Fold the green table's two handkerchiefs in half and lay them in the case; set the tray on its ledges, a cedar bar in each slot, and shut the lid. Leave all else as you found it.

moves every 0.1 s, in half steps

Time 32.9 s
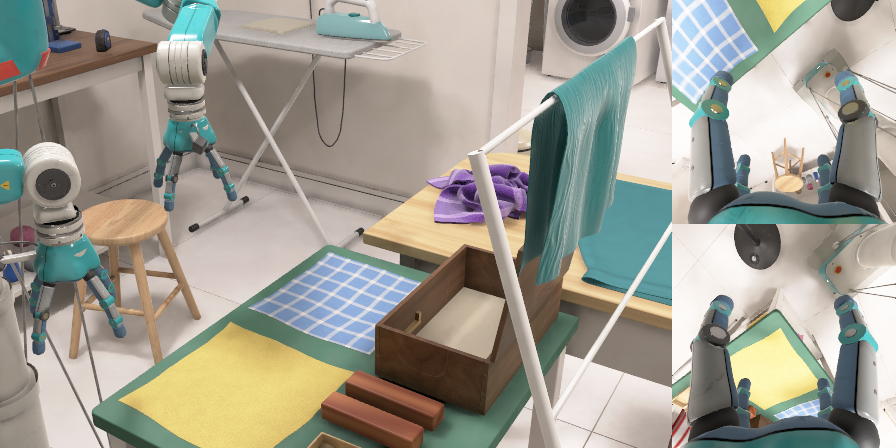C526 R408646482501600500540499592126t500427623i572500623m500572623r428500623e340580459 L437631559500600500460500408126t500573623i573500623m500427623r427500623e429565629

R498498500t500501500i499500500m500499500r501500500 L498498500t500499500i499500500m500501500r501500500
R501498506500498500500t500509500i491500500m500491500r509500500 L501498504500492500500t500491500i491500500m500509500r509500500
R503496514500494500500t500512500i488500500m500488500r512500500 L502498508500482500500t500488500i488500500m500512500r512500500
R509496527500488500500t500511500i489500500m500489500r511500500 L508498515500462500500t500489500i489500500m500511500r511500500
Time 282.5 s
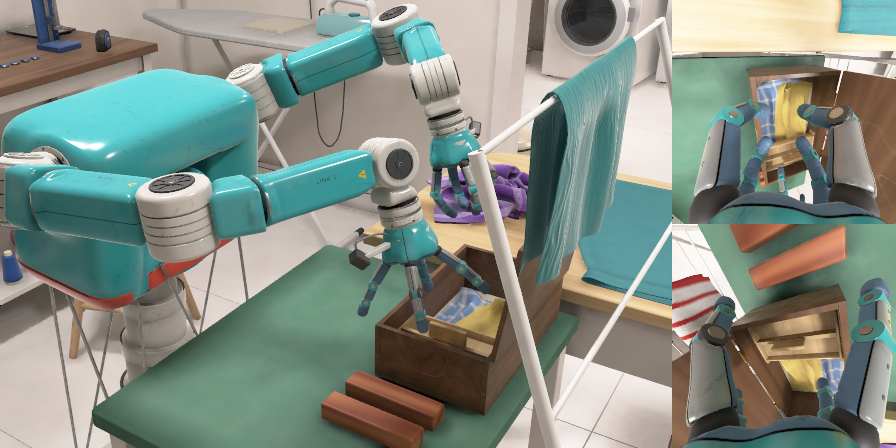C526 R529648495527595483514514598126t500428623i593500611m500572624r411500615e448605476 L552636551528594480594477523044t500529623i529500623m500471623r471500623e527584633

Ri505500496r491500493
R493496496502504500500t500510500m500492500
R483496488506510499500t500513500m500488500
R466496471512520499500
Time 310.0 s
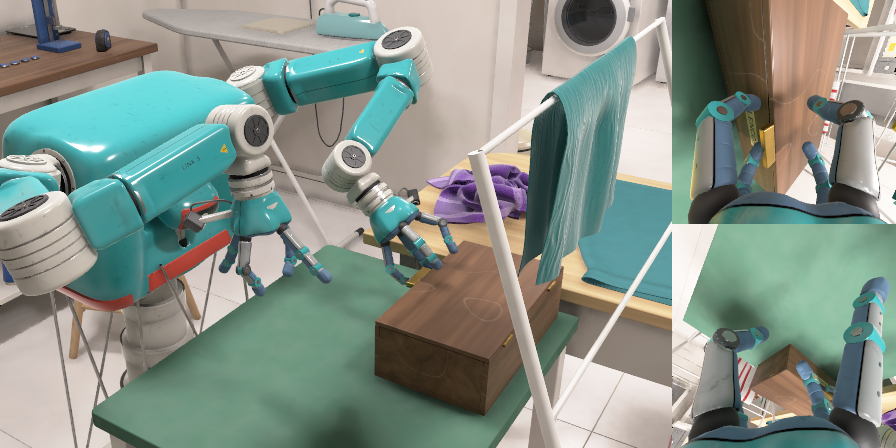C526 R475636492518598489554499584047t500469623i592500612m500530623r407500611e415599448 L535655534564564459577446536069t500541623i541500623m500458623r459500623e528591617

L487502507
L479500513
L467494525m500499500
L459484535e499484513
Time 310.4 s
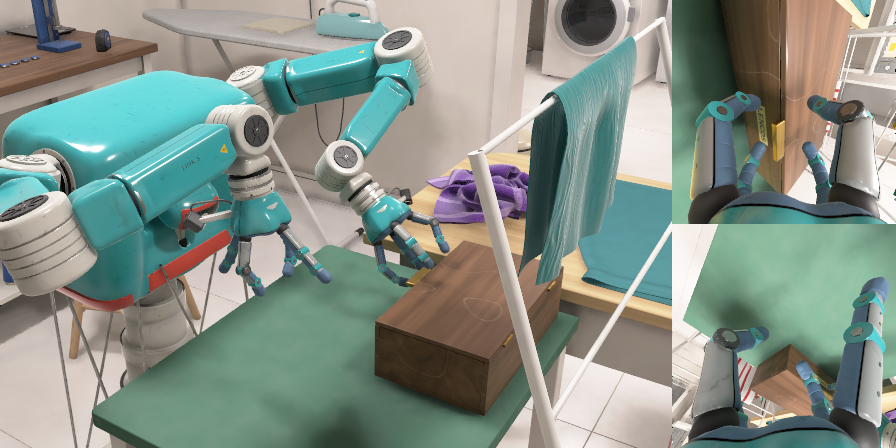C526 R475636492518598489554499584047t500469623i592500612m500530623r407500611e415599448 L532656536564564459577446536069t500541623i541500623m500459623r459500623e528592617

L462466546e496470526
L468448553e493460541
L476436555e493456555
L484434553e489456558
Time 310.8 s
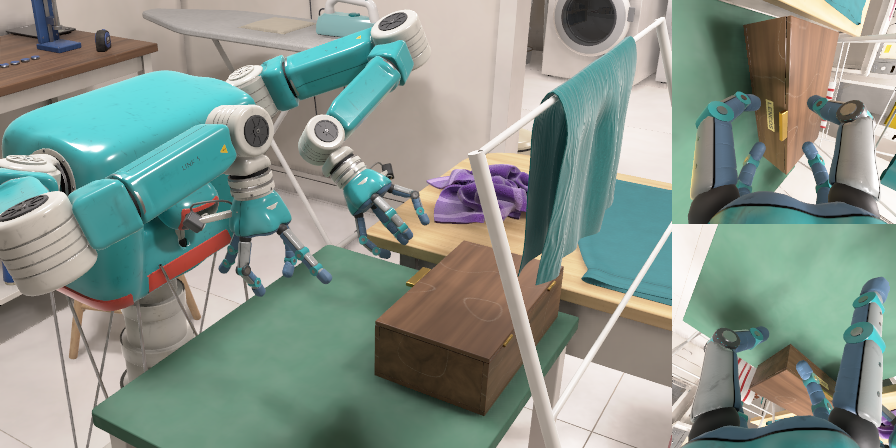C526 R475636492518598489554499584047t500469623i592500612m500530623r407500611e415599448 L524646548564564458577446536069t500541623i541500623m500458623r459500623e527584626

L490446542e489466548
L494466526e492478533
L497482513
hold
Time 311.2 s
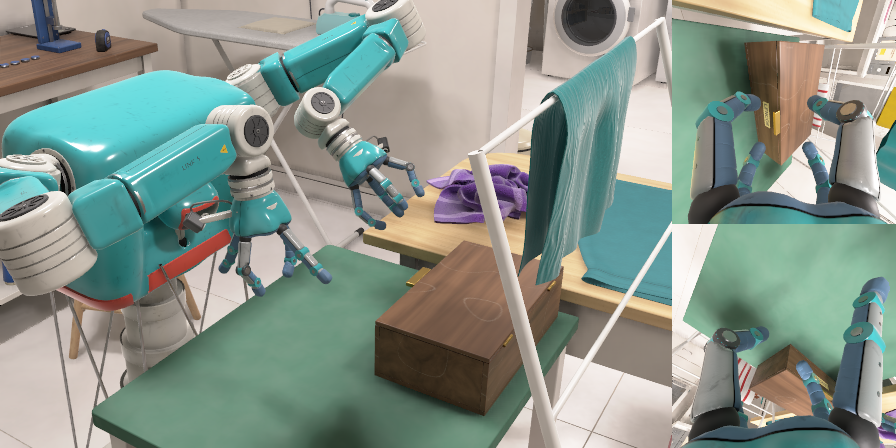C526 R475636492518598489554499584047t500469623i592500612m500530623r407500611e415599448 L523638554564564458577446535069t500541623i541500623m500458623r459500623e525578633

hold
hold
hold
hold
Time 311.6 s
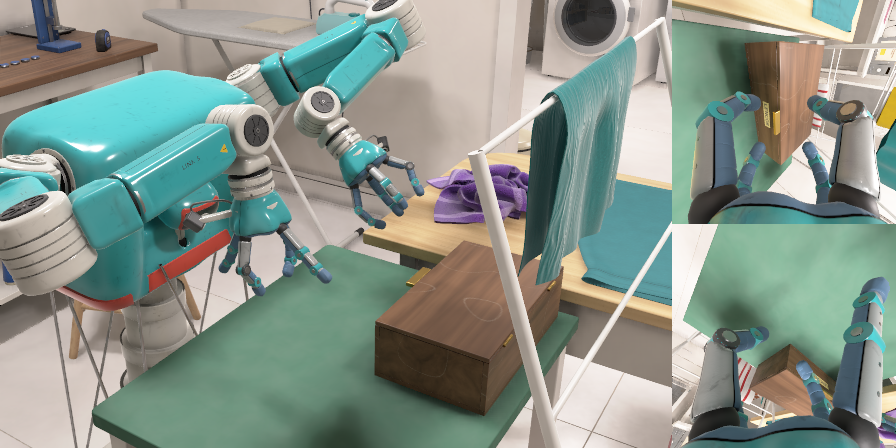C526 R475636492518598489554499584047t500469623i592500612m500530623r407500611e415599448 L523638554564564458577446536069t500541623i541500623m500458623r459500623e525578633

hold
hold
hold
hold
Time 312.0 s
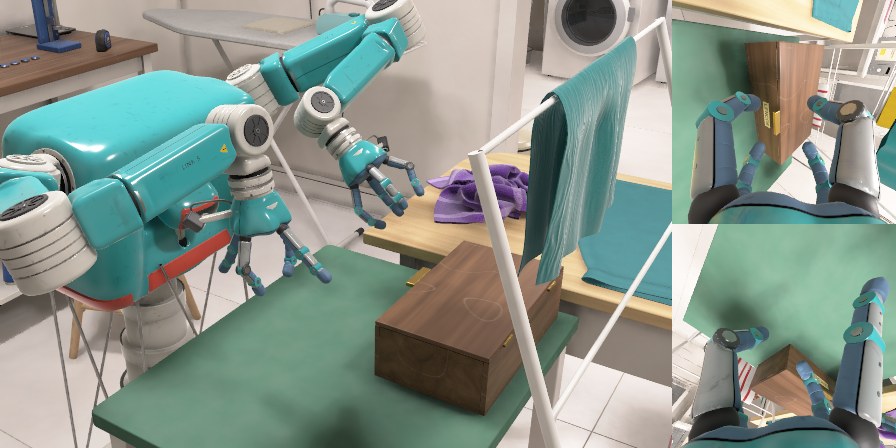C526 R475636492518598489554499584047t500469623i592500612m500530623r407500611e415599448 L523638554564564458577446536069t500541623i541500623m500458623r459500623e525578633

done
